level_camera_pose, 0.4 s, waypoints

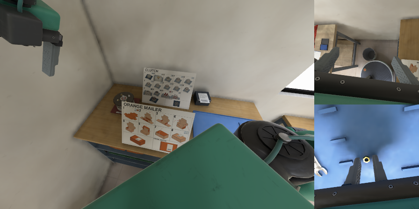R 672 690 225, 0 100 0, 21 0 98, 24. L -251 97 155, -56 80 -21, 25 40 88, 110. Base. Head -30 49. Camera 715, 0 75 66, 100 0 0
R668673306500600500521500598024 L437524289444580479525540588110 B500500500 E500500

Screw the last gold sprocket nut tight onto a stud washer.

R668674306 L437524289444580480525540588110 E501500
